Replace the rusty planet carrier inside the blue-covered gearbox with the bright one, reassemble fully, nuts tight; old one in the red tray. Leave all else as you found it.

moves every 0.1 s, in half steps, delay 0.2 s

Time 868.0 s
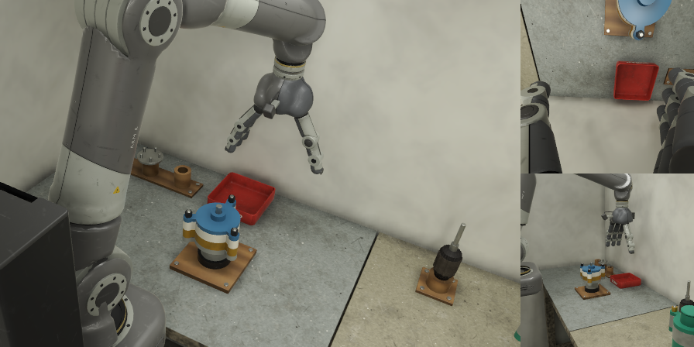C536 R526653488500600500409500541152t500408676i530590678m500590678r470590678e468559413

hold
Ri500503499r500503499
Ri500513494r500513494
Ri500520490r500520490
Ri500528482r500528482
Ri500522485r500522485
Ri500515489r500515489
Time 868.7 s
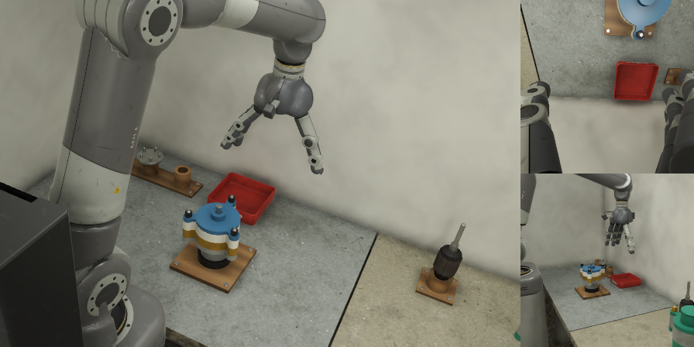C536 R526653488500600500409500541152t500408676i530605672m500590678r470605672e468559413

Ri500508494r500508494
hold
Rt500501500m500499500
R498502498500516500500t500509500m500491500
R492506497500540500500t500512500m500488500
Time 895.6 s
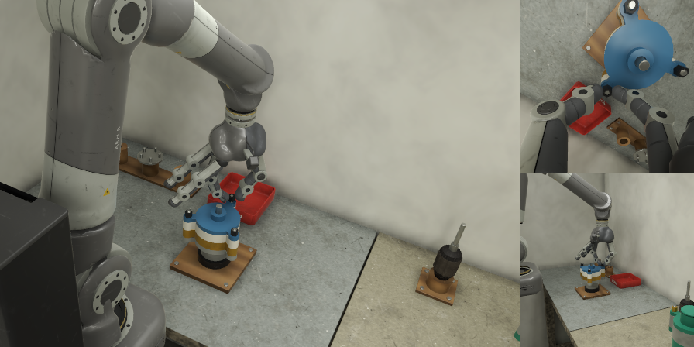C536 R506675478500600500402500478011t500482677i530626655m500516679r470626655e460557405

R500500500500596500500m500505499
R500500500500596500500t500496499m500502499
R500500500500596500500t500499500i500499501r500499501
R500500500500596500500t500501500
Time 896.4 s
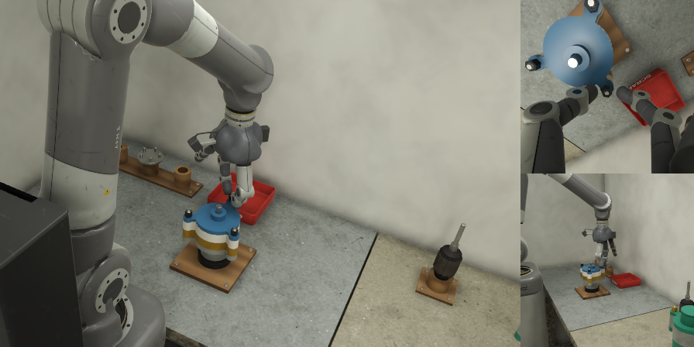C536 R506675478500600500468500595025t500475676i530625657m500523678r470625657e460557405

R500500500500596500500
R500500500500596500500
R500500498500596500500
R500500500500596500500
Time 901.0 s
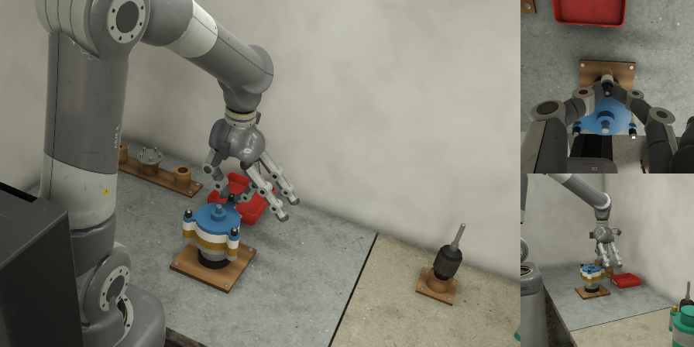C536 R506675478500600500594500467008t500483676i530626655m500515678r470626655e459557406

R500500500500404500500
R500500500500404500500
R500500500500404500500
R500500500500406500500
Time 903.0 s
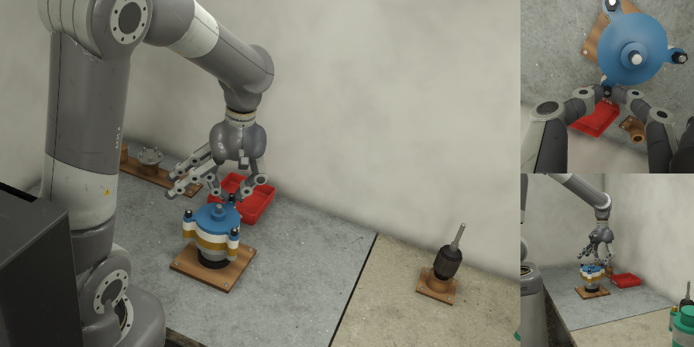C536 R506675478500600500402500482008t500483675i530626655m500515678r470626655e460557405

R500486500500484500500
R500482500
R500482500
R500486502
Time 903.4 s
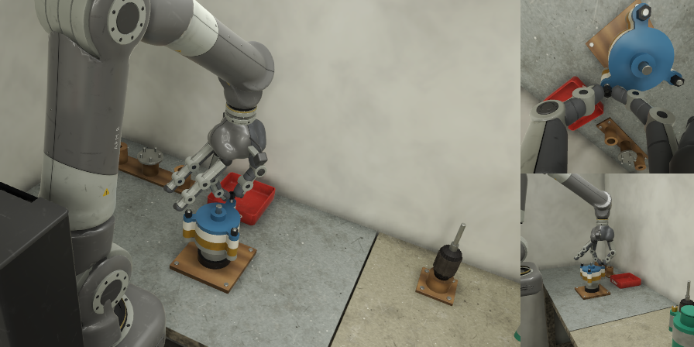C536 R506673477500600500410500456008t500484675i530626655m500515678r470626655e460557405

hold
hold
R498488500
R494478501
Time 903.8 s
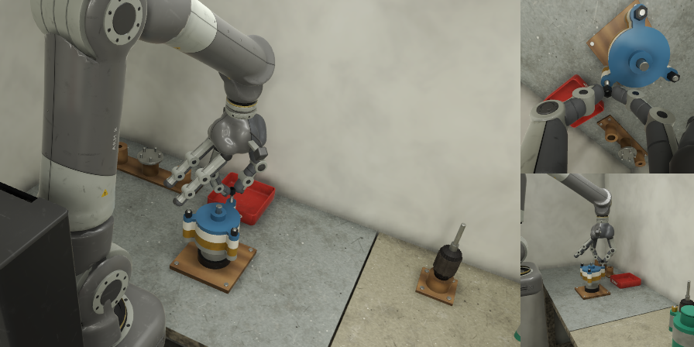C536 R506671478500600500410500457008t500484675i530626655m500515678r470626655e459556404

R479486509
R462504517
R442528527
R425550535
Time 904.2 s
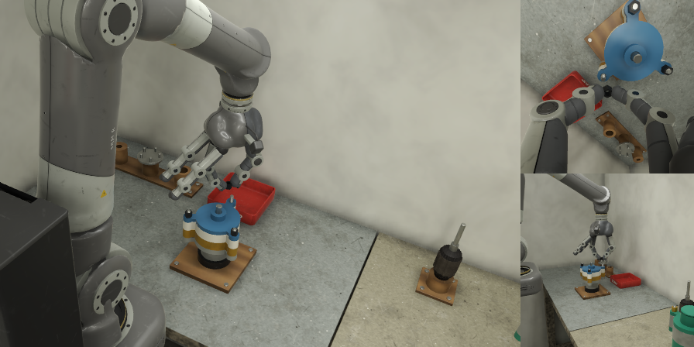C536 R502668479500600500410500457008t500484675i530626655m500515678r470626655e458556402

R415562538
R412564539
R421568534
R434574528
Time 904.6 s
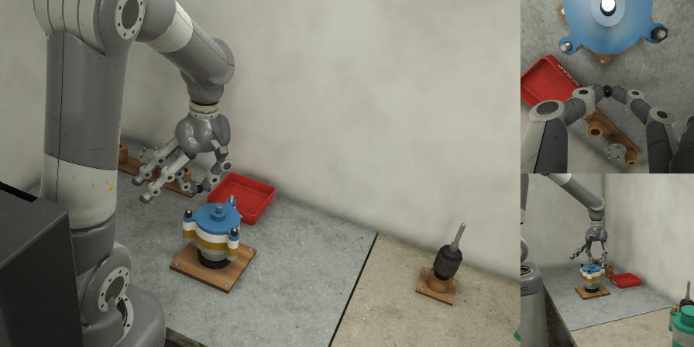C536 R486679487500600499410500457008t500484675i530626655m500515678r470626655e458557407

R453578520
R470578512
R487568506
R496552501
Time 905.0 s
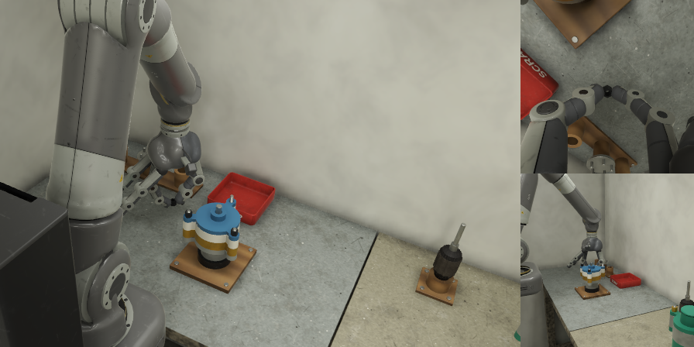C536 R473696492500600499410500457008t500484675i530626655m500515678r470626655e460560419

R500534500
R502520500
hold
R500502498
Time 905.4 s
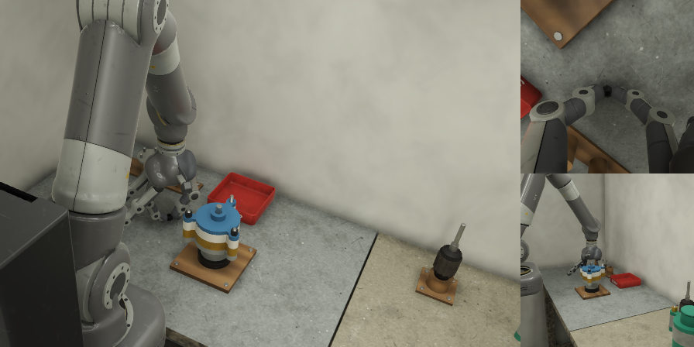C536 R471706493500600499410500457008t500484675i530626655m500515678r470626655e463563428

Rt500500501m500499500
R500500500t500499501m500498499
hold
Rt500501500m500499500
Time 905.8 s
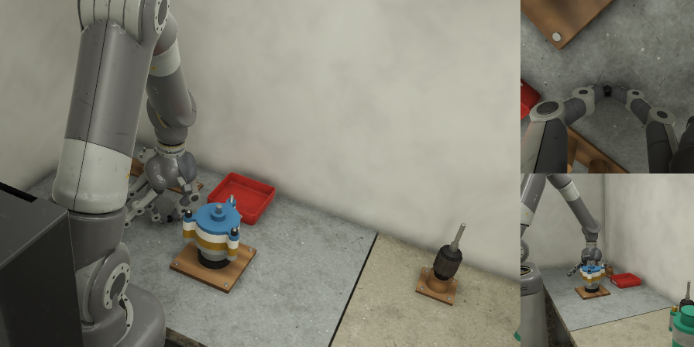C536 R472707493500600500410500457009t500483676i530626655m500516678r470626655e463563428

Rt500500499m500500499
Rt500498499m500502500
Rt500497499m500503499
Rt500495500m500504500
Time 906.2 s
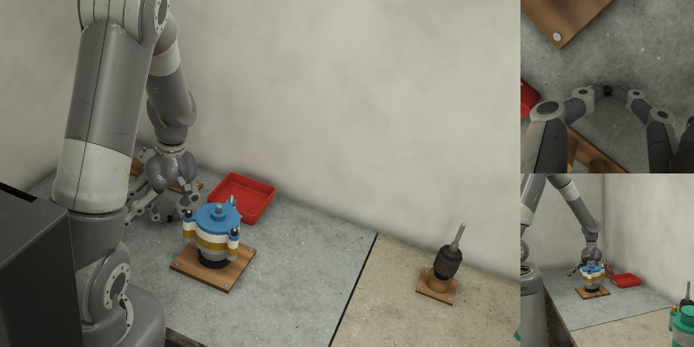C536 R472707493500600500410500457011t500483676i530626655m500517678r470626655e463563428

Rt500494500i500499501m500506500r500499501
R500494500m500504500
R500486500
R500484500i500499501r500499501
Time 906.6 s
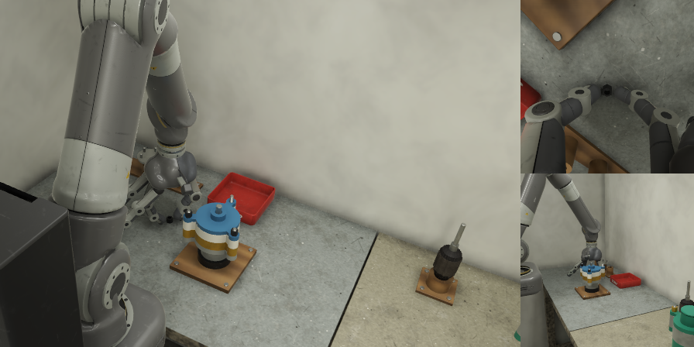C536 R472707493500600500410500457020t500478675i530626656m500521678r470626656e463563429

R500484500
hold
hold
hold
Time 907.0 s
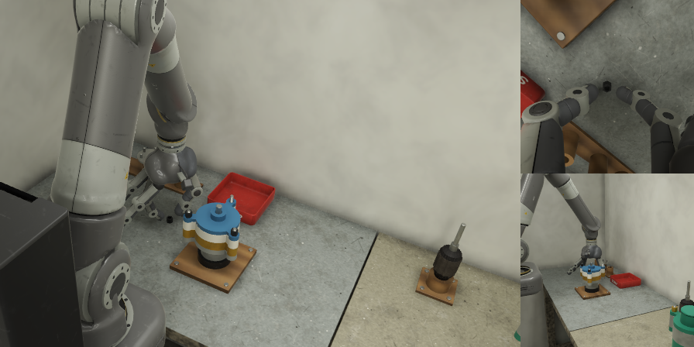C536 R472703493500600500410500457023t500476675i530625657m500523678r470625657e463562426

R502486500
R500466500
R500442500
R502422500500502500500
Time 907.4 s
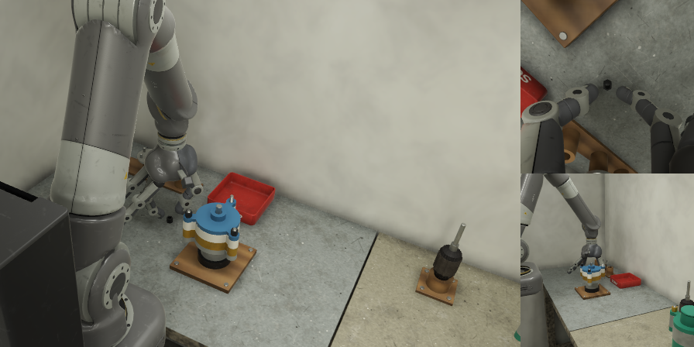C536 R472701493500600500410500457024t500476675i530625657m500523678r470625657e462562425

R505408495500518500500
R509406489500540500500
R519426480498570500500
R526448473498592500500
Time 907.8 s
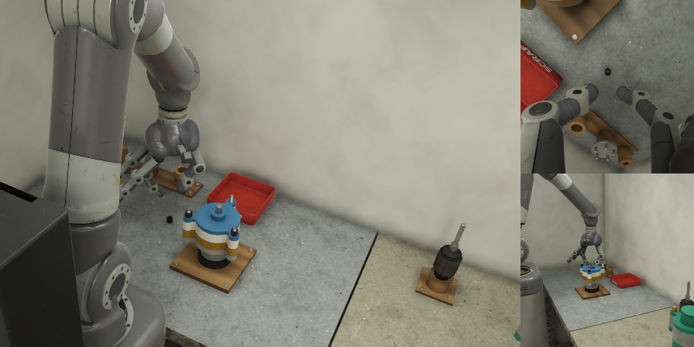C536 R472683492500600501406500466024t500476675i530625657m500523678r470625657e458558414

R528468471498602500500
R526480471498604502500
R526488471500604500500
R526488471500604500500
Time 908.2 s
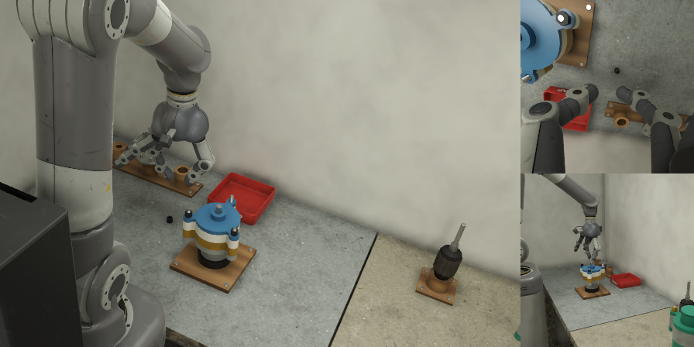C536 R478672485500600500410500544024t500476675i530625657m500523678r470625657e455556402

R526488469498602500500
R526488471498602500500
R526488471500604500500
R526488469500604500500
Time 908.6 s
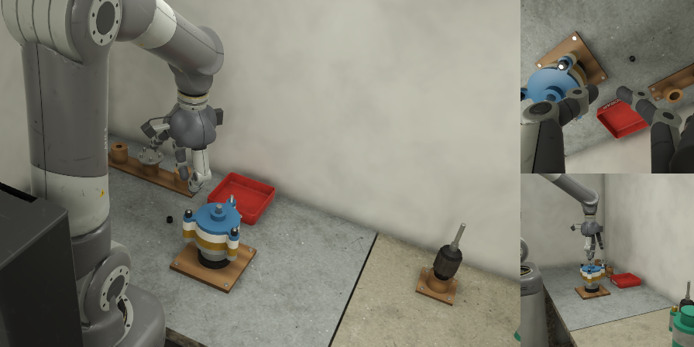C536 R484670479500600500469500595024t500476675i530625657m500523678r470625657e453556397

R526490471498604500500
R526490471498604500500
R526488471500602500500
R526488471500602500500
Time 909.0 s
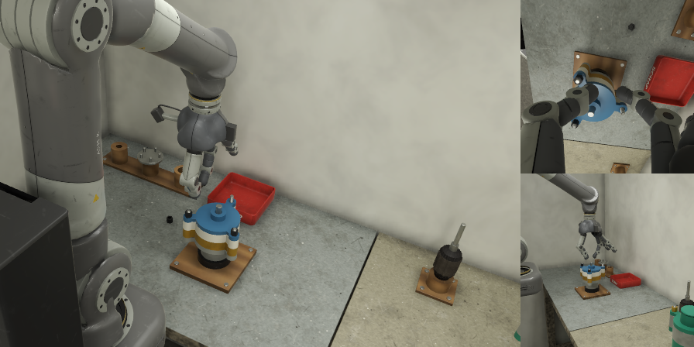C536 R489668473500600500538500593024t500476675i530625657m500523678r470625657e452556393

R526488471498604500500
R526488471498604500500
R526488471500602498500
R526490471500602500500
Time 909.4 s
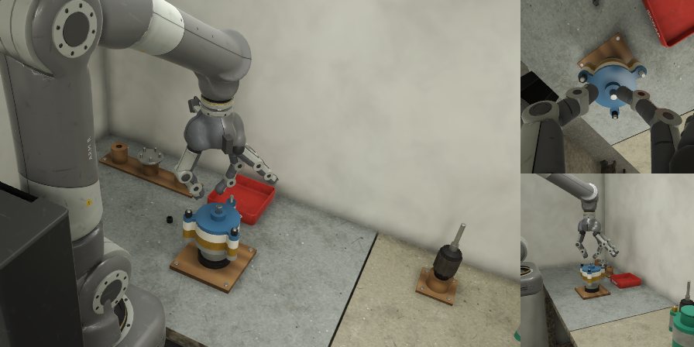C536 R495665467499600500593501537024t500476675i530625657m500523678r470625657e449556390

R526490471498604500500
R526488471498604500500
R526490471500602500500
R524496471500602500500
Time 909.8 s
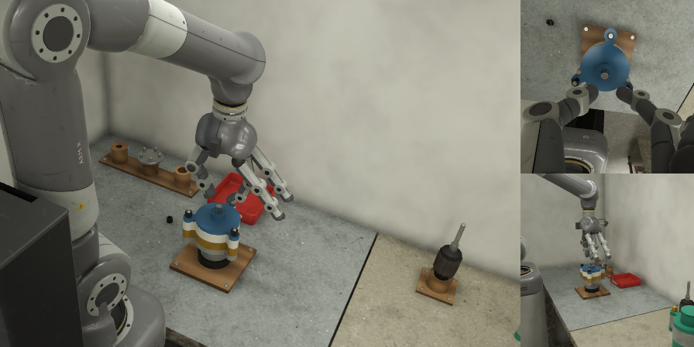C536 R501663460500600500591500460024t500476675i530625657m500523678r470625657e447556387

R524512473498602500500
R523530475498596500500
R519544480498568500500
R510552487500538498500
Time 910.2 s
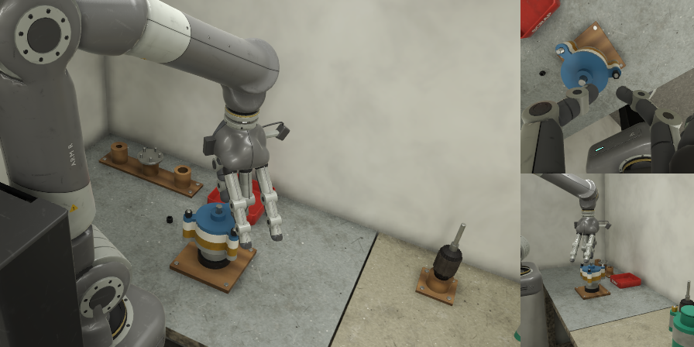C536 R506664454499600500536500407024t500476675i530625657m500523678r470625657e445556387

R504546497500518498500
R500534500
R500516500
hold
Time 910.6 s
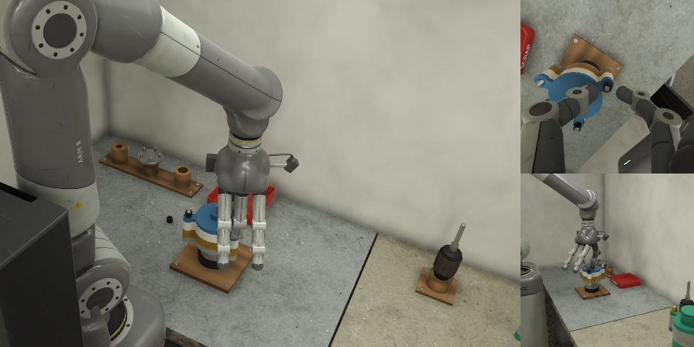C536 R508674452500600500509500400024t500476675i530625657m500523678r470625657e448556390

hold
R500500500
Rt500510500i500501499m500490500r500501499
hold
hold
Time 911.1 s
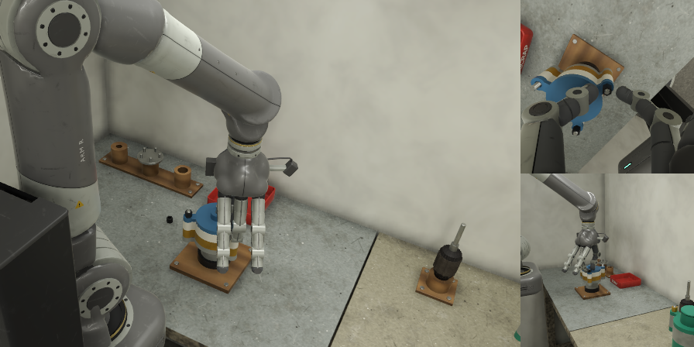C536 R508675452500600500510500400024t500476675i530625657m500523678r470625657e449556391

Ri500501499r500501499
Rt500504500m500495499
Rt500506500m500492498
Rt500508500m500490498
Rt500509499m500488497
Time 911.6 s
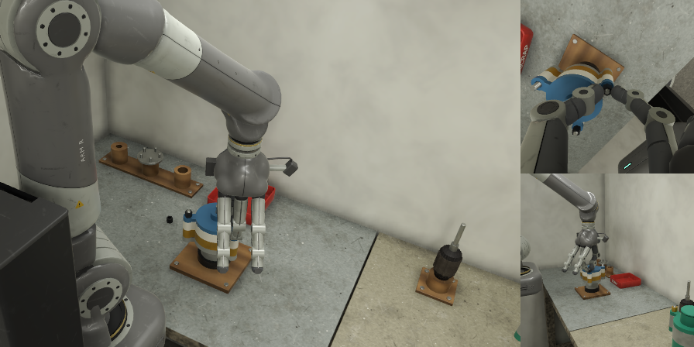C536 R508675452500600500510500401008t500484676i530626655m500515679r470626655e449556391

Rt500510497m500486495
Rt500510495m500484493
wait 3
R500504500500480500500
R500504500500456500500
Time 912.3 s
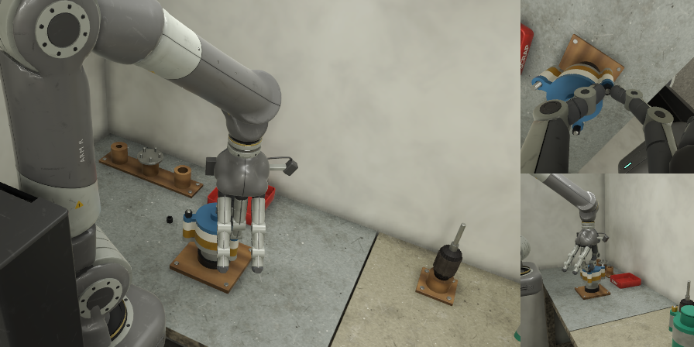C536 R508675452500600500510500401006t500485677i530626655m500514679r470626655e449556391

R500502500500432500500t500501499m500498498
R500502500500412500500m500496497
R500502500500404500500t500502498m500494496
R500502500500404500500t500503497m500491496
